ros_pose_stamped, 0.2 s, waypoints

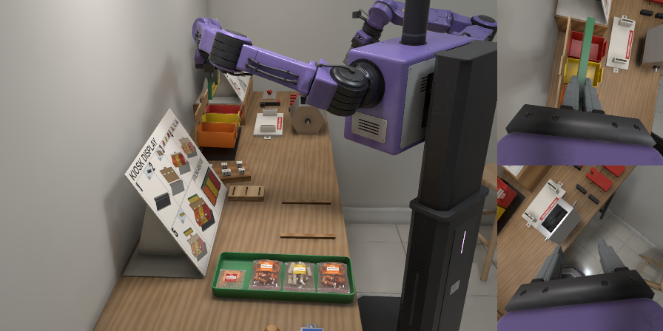R 468 -289 274, 50 4 -86, 8 -100 0, 64. L 677 192 258, 38 -33 -87, -70 -71 -3, 12. Base. Camera -677 1158 725, 70 -57 -43, -64 -76 -3
right_pose: {position: {x: 0.4678, y: -0.2886, z: 0.2736}, orientation: {x: -0.964, y: -0.040, z: -0.261, w: 0.011}}
right_gripper: {position: 0.0638}
left_pose: {position: {x: 0.6774, y: 0.1924, z: 0.2576}, orientation: {x: 0.891, y: -0.372, z: 0.245, w: 0.083}}
left_gripper: {position: 0.0120}
base: {forward: 0.0000, left: 0.0000, turn_left: 0.000}

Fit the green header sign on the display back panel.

right_pose: {position: {x: 0.4683, y: -0.2886, z: 0.2732}, orientation: {x: -0.964, y: -0.040, z: -0.261, w: 0.011}}
left_pose: {position: {x: 0.7161, y: 0.2040, z: 0.2504}, orientation: {x: 0.893, y: -0.368, z: 0.247, w: 0.081}}
left_gripper: {position: 0.0000}
base: {forward: 0.0001, left: 0.0000, turn_left: 0.000}
